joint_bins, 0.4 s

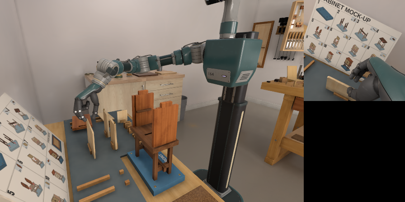R joints 73 37 -72 79 58 -56 49, 706 -105 151, 3 26 -96, 100 -1 3, 18, tips 15 30 124, 23 63 126, 6 64 125, -10 40 66, -22 39 60. Torso joints 682. Base. Camera 788 511 418, -49 -81 -32, -86 52 2

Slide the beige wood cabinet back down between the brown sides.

119 125 126 123 121 137 128 49 128 128 128 128 128 128 128 128 128 128 128 128 128 128 128 128 128 128 128
